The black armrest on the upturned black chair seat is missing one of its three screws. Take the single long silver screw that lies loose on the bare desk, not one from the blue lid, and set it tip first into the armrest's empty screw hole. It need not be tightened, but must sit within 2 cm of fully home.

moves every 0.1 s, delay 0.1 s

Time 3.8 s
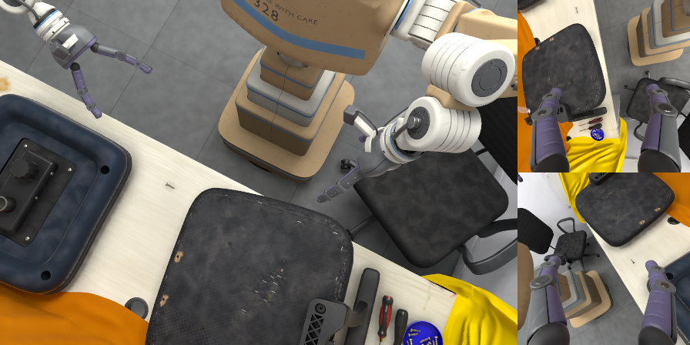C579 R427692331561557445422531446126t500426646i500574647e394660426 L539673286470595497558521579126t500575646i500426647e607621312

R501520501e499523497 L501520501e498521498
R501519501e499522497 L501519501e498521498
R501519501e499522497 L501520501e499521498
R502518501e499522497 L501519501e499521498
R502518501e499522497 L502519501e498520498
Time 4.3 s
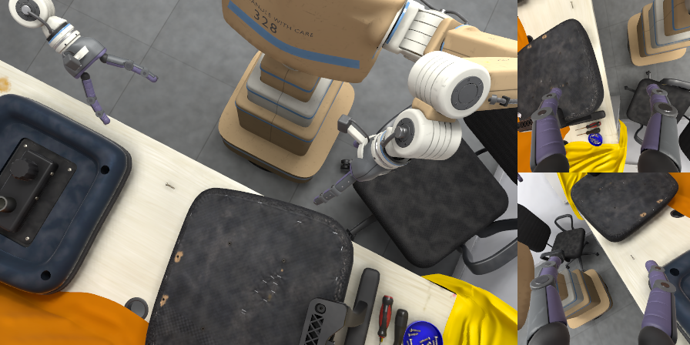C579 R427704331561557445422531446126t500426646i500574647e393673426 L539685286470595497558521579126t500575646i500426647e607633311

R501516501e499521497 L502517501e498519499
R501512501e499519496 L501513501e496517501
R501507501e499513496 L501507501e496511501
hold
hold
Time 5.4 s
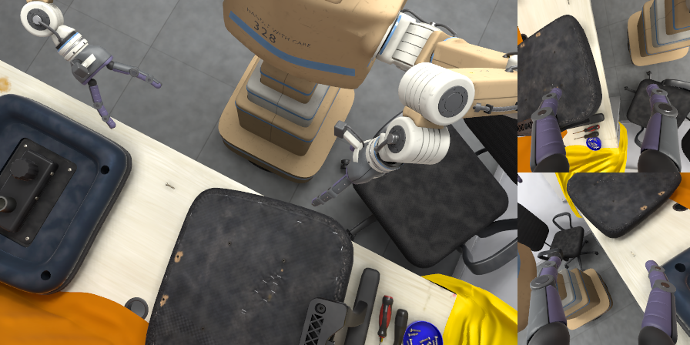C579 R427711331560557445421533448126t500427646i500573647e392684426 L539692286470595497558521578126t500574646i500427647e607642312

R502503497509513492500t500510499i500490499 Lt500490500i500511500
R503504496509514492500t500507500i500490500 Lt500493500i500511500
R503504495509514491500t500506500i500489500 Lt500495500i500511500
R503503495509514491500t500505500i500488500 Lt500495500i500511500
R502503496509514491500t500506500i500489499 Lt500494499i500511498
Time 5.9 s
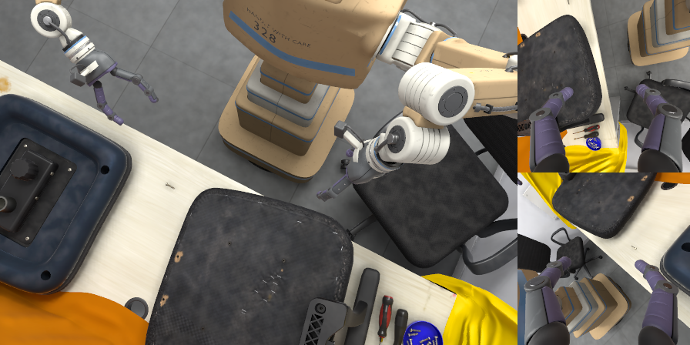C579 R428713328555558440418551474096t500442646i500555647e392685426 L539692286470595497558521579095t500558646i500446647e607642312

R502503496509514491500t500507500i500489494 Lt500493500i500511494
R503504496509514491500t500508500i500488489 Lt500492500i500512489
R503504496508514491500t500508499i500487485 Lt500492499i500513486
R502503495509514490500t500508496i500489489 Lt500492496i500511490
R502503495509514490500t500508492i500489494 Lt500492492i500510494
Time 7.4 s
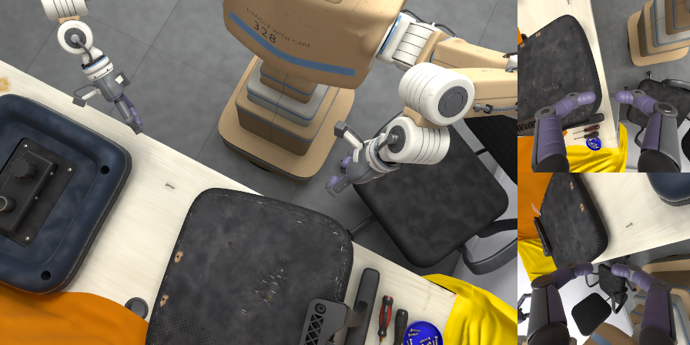C579 R430722318541564435473576559023t500478630i500518631e392686418 L539692286470595497558521579024t500522630i500481630e607642312

R502505493510512490500t500505498i500494497 Lt500495498i500508496
R503506492510512489500t500500501i500505502 Lt500500502i500494503
R503506492510512489500i500505502 Li500494503
R503506492511512490500
R503507491511511490500t500499501
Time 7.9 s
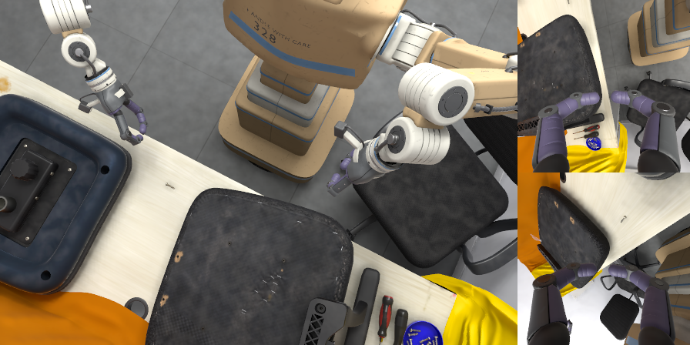C579 R430726314540568438504566575017t500482629i500516629e393685411 L539692286470595497558521579017t500518629i500485629e607642312

R503508489512511490500
R502509488513510491500
R503510486514509493500
R504512484515509494500
R504514482516508497500
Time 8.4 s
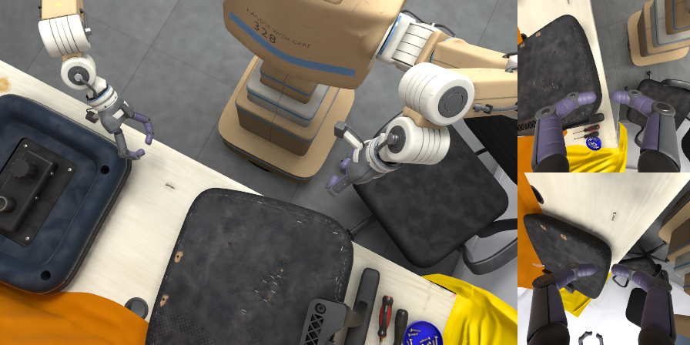C579 R431731308542574448530543585021t500481630i500518630e396684399 L539692286470595497558521579020t500519630i500482631e607642312

R504515481517506501500
R505515482518505505500
R505515484517504509500
R505515486515504512500
R505515488512505513500e551488461
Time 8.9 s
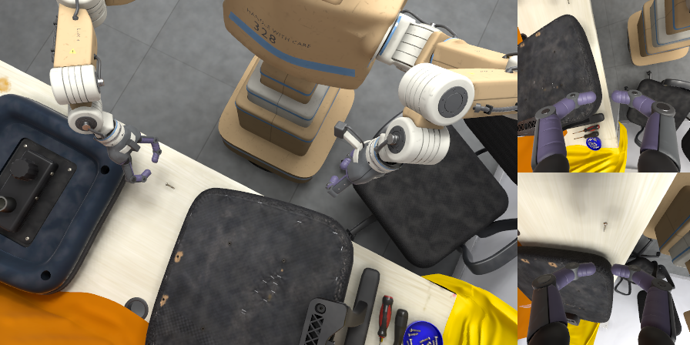C579 R433741298534589471539515591021t500481630i500518630e412678374 L539692286470595497558521579020t500519630i500482631e607642312

R504515491511506515500
R502515494509506516500
R502514496507505516500
R502513498505505514500
R502510500503504511500
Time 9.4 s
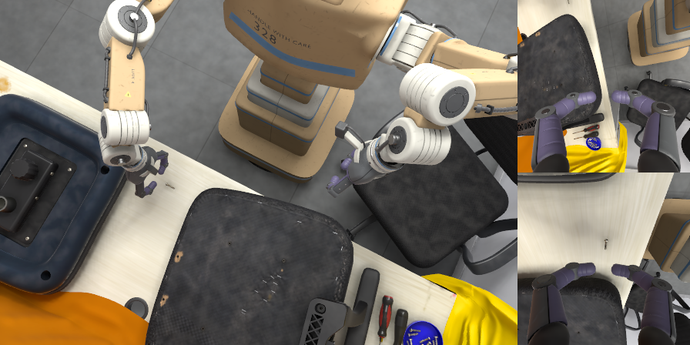C579 R434750293508599488546507589021t500481630i500518630e437676357 L540692286470595497558521579020t500519630i500482631e607642312

R501507502501502509500e514503495
R500503502500501505500e506498499
hold
hold
R500499503
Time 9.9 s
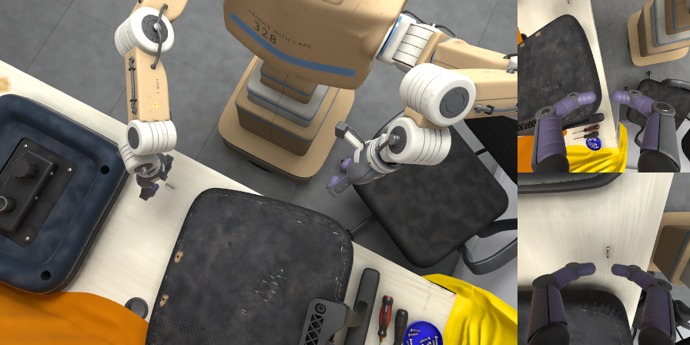C579 R434754292495599491548511587021t500481630i500518630e443677354 L540692286470595497558521579020t500519630i500482631e607642312

hold
hold
hold
hold
R500499504 L499498503
R500499505 L499498504
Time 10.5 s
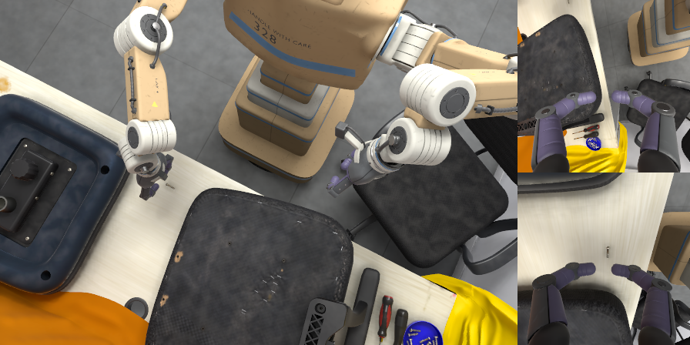C579 R434754292495599491548511587021t500481630i500518630e443677354 L540692286470595497558521579020t500519630i500482631e607642312

hold
L500498502
hold
R500499503
hold
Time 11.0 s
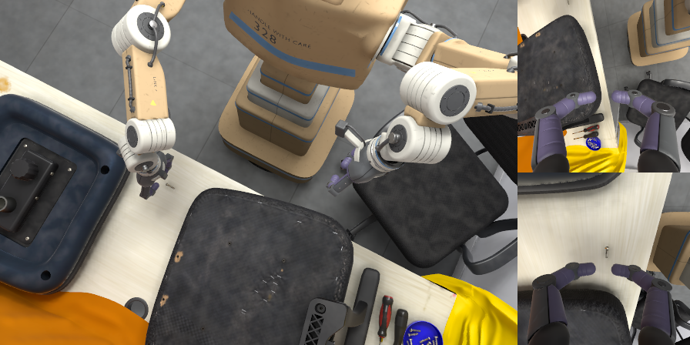C579 R434753293495599491548511587021t500481630i500518630e442676355 L540692287470595497558521579020t500519630i500482631e607642312

hold
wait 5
R500507502
R500516502
R500524502
R500528502500500500500
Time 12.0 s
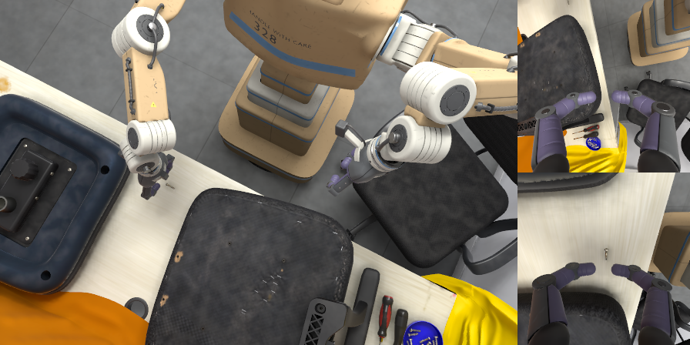C579 R434757293495599491548511587021t500481630i500518630e441678354 L540692287470595497558521579020t500519630i500482631e607642312

R500525502
R501519502
R500512502
R500507502
hold
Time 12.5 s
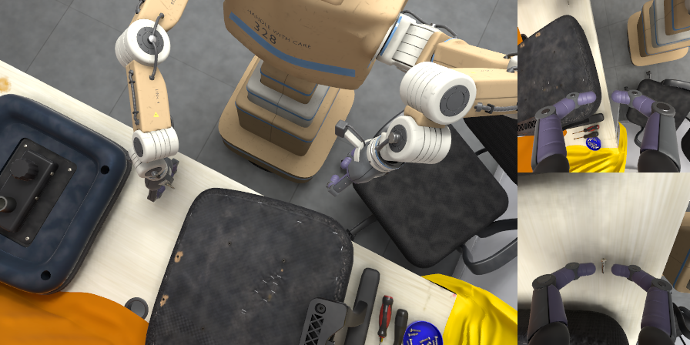C579 R434770293495599491548510587021t500481630i500518630e440686353 L540692287470595497558521579020t500519630i500482631e607642312

hold
hold
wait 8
R499504502500499500500t500506500i500495500
R498508502500498500500
R499507502t500505500i500495500
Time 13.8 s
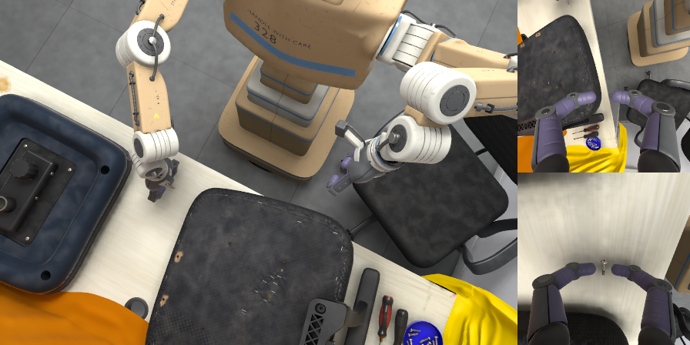C579 R434771293495599491548511587019t500482630i500517630e440687353 L540692287470595497558521579020t500519630i500482631e607642312

R499502502499499500500t500503500i500495500
R500500502t500503500i500495500
Rt500503500i500495500
Rt500504500i500495500
Rt500500499i500498499
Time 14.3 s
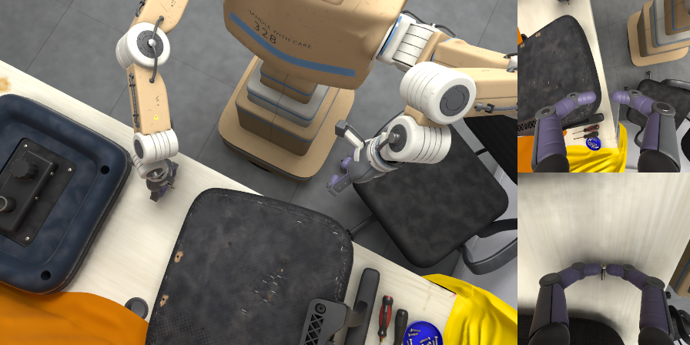C579 R434774293495599490546511588005t500488630i500510631e439688353 L540692287470595497558521579020t500519630i500482631e607642312

R500496503t500501498i500496497
R500493503
R499489502t500504498i500495497
R500487502i500495498
R500491502
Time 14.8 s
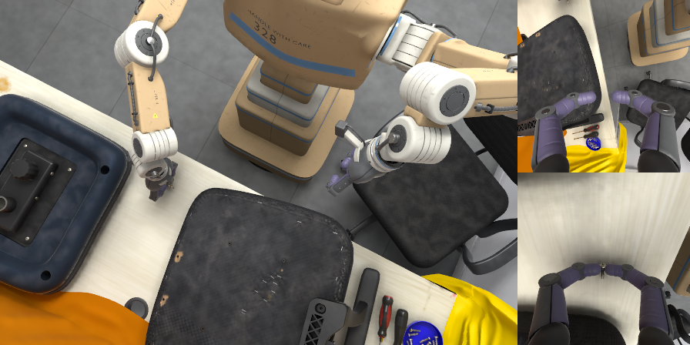C579 R434771293495599490546511588004t500488630i500509630e439686353 L540692287470595497558521579020t500519630i500482631e607642312

hold
hold
R500499503
hold
hold
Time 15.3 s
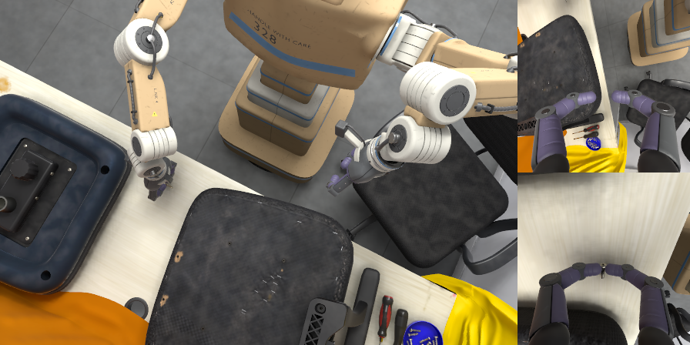C579 R434769293495599490546511588004t500489630i500509631e439685353 L540692287470595497558521579020t500519630i500482631e607642312

R506498506501498499500
R512497510502495498500
R517496514503492498500
R521497516504490497500
R522500517504488497500
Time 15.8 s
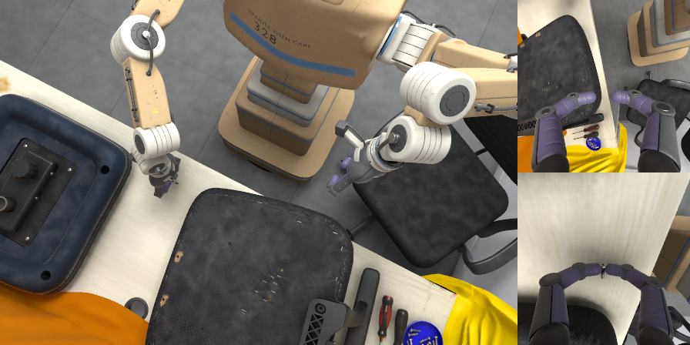C579 R439768296497600493540508591004t500489630i500509631e438683354 L540692287470595497558521579020t500519630i500482631e607642312

R521503516504488496500
R516506513503491497500
R510508509502494498500
R505507505
R502505502501499499500
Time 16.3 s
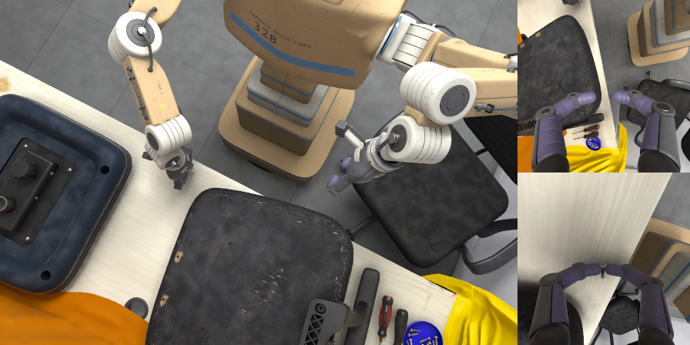C579 R449771302503600499523501597004t500489630i500509631e437683355 L540692287470595497558521579020t500519630i500482631e607642312

R500503501
R499501502
R499500502
R500500502
R500500502
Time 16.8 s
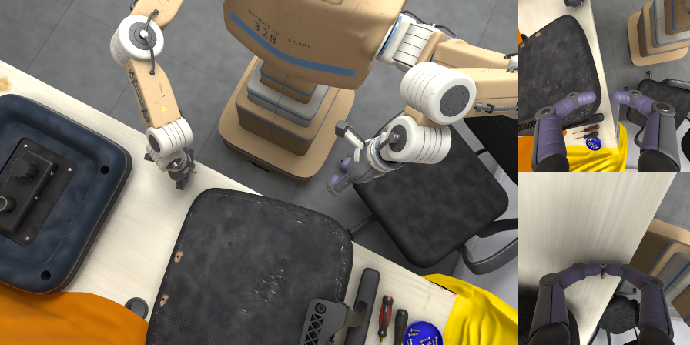C579 R449773303504600500522499598004t500489630i500509631e437684354 L540692287470595497558521579020t500519630i500482631e607642312

hold
hold
Rt500501499i500497498
Rt500501500i500499500
R500501502t500498500i500502500
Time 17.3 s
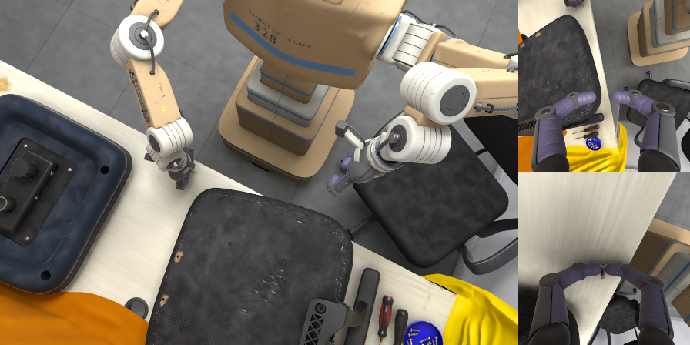C579 R449773303504600500522499598004t500489630i500509630e437684354 L540692287470595497558521579020t500519630i500482631e607642312

Rt500496500i500505500
Rt500491501i500510500
Rt500491500
Rt500496500i500505500
hold
